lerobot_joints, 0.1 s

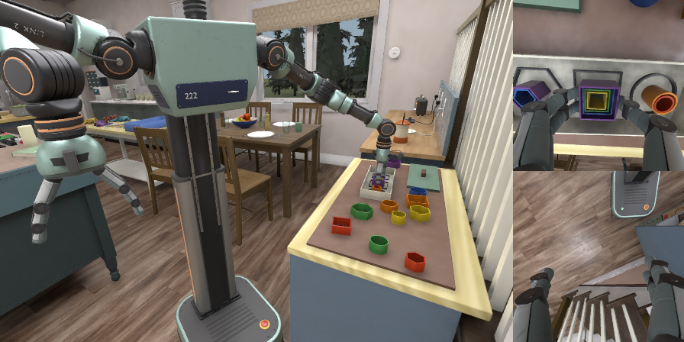R joints -19 111 130 -86 62 133, 363 -368 309, 0 0 -100, 0 100 0, 126, tips 0 -75 146, 12 74 147, -12 74 147. L joints -15 63 52 78 -61 77, 257 716 48, 0 -1 -100, 44 -90 1, 47, tips 0 32 145, 12 -32 146, -12 -32 146. Torso joints 842. Base. Camera 849 -337 534, -78 51 -36, 56 83 -5
{"right_j1.pos": -19.2, "right_j2.pos": 111.4, "right_j3.pos": 130.0, "right_j4.pos": -86.5, "right_j5.pos": 61.7, "right_j6.pos": 132.7, "right_grip.pos": 100, "right_thumb_x.pos": 0.0, "right_thumb_y.pos": -74.9, "right_thumb_z.pos": 145.6, "right_index_x.pos": 11.5, "right_index_y.pos": 73.7, "right_index_z.pos": 146.7, "right_middle_x.pos": -11.5, "right_middle_y.pos": 73.7, "right_middle_z.pos": 146.7, "left_j1.pos": -15.1, "left_j2.pos": 62.6, "left_j3.pos": 51.6, "left_j4.pos": 78.3, "left_j5.pos": -61.3, "left_j6.pos": 76.8, "left_grip.pos": 37, "left_thumb_x.pos": 0.0, "left_thumb_y.pos": 32.4, "left_thumb_z.pos": 145.5, "left_index_x.pos": 11.5, "left_index_y.pos": -31.9, "left_index_z.pos": 146.4, "left_middle_x.pos": -11.5, "left_middle_y.pos": -31.8, "left_middle_z.pos": 146.4, "t1.pos": 841.6, "forward.pos": 0.0, "left.pos": 0.0, "turn_left.pos": 0.0}

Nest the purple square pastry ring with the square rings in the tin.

{"right_j1.pos": -19.2, "right_j2.pos": 111.4, "right_j3.pos": 130.0, "right_j4.pos": -86.5, "right_j5.pos": 61.7, "right_j6.pos": 132.7, "right_grip.pos": 100, "right_thumb_x.pos": 0.0, "right_thumb_y.pos": -74.9, "right_thumb_z.pos": 145.6, "right_index_x.pos": 11.5, "right_index_y.pos": 73.6, "right_index_z.pos": 146.8, "right_middle_x.pos": -11.5, "right_middle_y.pos": 73.6, "right_middle_z.pos": 146.8, "left_j1.pos": -13.7, "left_j2.pos": 61.5, "left_j3.pos": 50.4, "left_j4.pos": 76.9, "left_j5.pos": -61.4, "left_j6.pos": 76.1, "left_grip.pos": 26, "left_thumb_x.pos": 0.0, "left_thumb_y.pos": 21.8, "left_thumb_z.pos": 143.3, "left_index_x.pos": 11.5, "left_index_y.pos": -23.3, "left_index_z.pos": 144.6, "left_middle_x.pos": -11.5, "left_middle_y.pos": -24.1, "left_middle_z.pos": 145.4, "t1.pos": 841.6, "forward.pos": 0.0, "left.pos": 0.1, "turn_left.pos": 0.0}
